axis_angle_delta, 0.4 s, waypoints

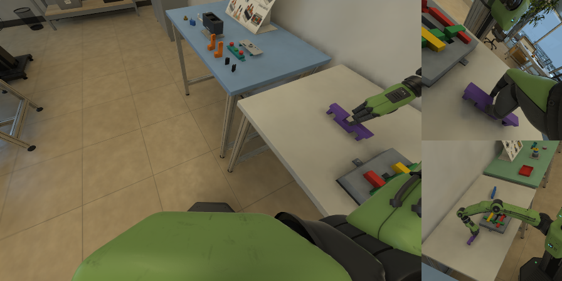R 446 -516 892, 13 6 -99, -37 93 0, 6, tips 15 31 124, 16 61 126, 7 44 65, -10 38 58. Base. Camera 118 1 1293, 51 1 -86, 2 -100 0

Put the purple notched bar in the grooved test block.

position: 0.1 0.0 2.2; rotation: 0.71 0.70 0.00 0.7; gripper: 0.0; thumb: 0.4 3.1 -1.4; index: 0.5 -3.2 -1.5; middle: 0.0 0.0 0.0; ring: 0.0 0.0 0.0
